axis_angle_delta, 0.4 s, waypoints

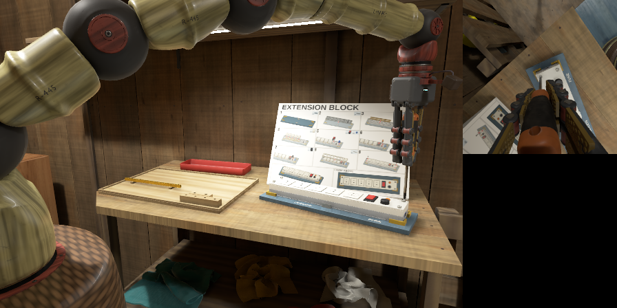R 759 -377 962, 0 0 -100, -94 34 0, 27. Base. Camera -48 -530 1130, 74 64 -21, 65 -76 -2

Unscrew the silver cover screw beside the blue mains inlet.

position: 0.2 -0.4 0.1; rotation: 0.00 -0.01 -1.00 53.6; gripper: 0.0
base: 0.0 0.0 0.0
